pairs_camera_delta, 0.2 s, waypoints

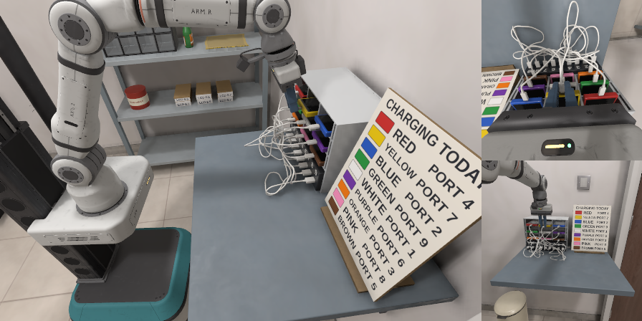R 133 -142 639, 33 69 64, -11 -65 75, 11. Camera 508, -5 -75 -66

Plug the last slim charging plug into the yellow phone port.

position x=+16 y=-2 z=+1 rotation rx=+0.1 ry=+0.4 rz=+0.1 grip=-11
